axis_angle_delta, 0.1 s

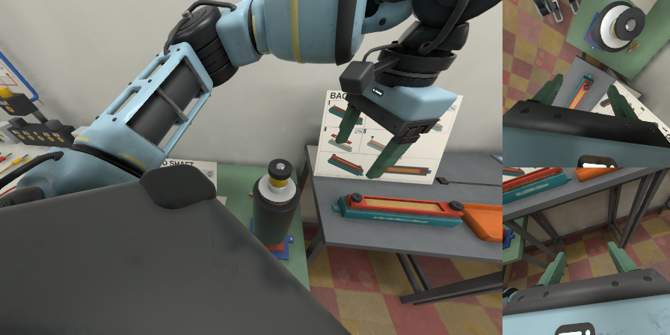R 432 -447 240, 69 44 -57, 55 -83 2, 78. L 445 93 467, 0 0 -100, 55 84 0, 84. Base. Head 46 45. Camera 150 59 658, 49 51 -71, 72 -69 0

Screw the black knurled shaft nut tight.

done
